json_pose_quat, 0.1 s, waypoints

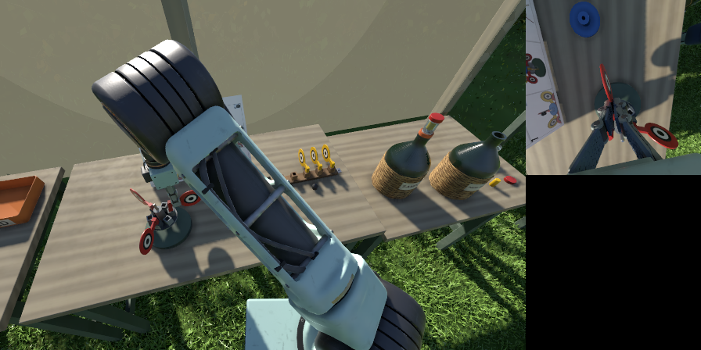R 414 412 138, -3 5 -100, -90 -43 0, 5. Base. Camera -4 135 771, 63 0 -77, -1 -100 0
{"arm": {"position": [0.414, 0.412, 0.138], "rotation": [0.012, -0.846, 0.532, 0.024], "gripper": 0.005}, "base": [0.000, 0.000, 0.000]}

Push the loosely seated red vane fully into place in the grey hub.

{"arm": {"position": [0.414, 0.412, 0.139], "rotation": [0.020, -0.847, 0.531, 0.027], "gripper": 0.001}}
